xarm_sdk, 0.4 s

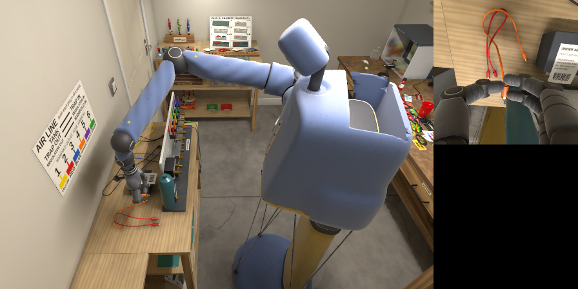R 707 210 1006, -8 -3 -100, 32 -95 0, 1, tips 0 -14 159, 15 5 161, -15 13 161. Base. Camera 143 859 2076, 21 -70 -69, -96 -28 0
arm.set_servo_cartesian([706.7, 210.5, 1005.9, 179.9, 4.6, 18.5])
arm.set_gripper_position(4)
arm.move_thumb(0.0, -14.4, 159.0)
arm.move_index(15.2, 5.0, 160.7)
arm.move_middle(-15.2, 12.6, 160.7)
base.move(0.0, 0.0, 0.0)

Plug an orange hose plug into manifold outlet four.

arm.set_servo_cartesian([714.2, 204.7, 1094.5, 179.6, 4.7, -22.1])
arm.set_gripper_position(0)
arm.move_thumb(0.0, 3.9, 146.9)
arm.move_index(15.2, -10.2, 150.5)
arm.move_middle(-15.2, -3.5, 151.6)
